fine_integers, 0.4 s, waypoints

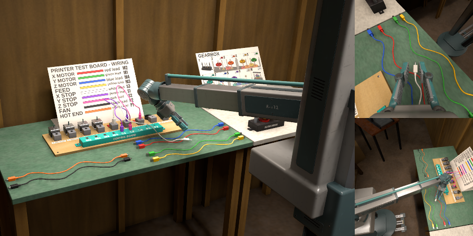R 737 101 874, -38 -60 -70, -84 54 0, 24. Base. Camera -798 1046 1691, 79 -47 -40, -49 -87 4
73731,10076,87437,11568,-21012,4837,2412,0,0,0

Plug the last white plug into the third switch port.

73365,10168,82431,11221,-21470,4528,2412,-7,0,0
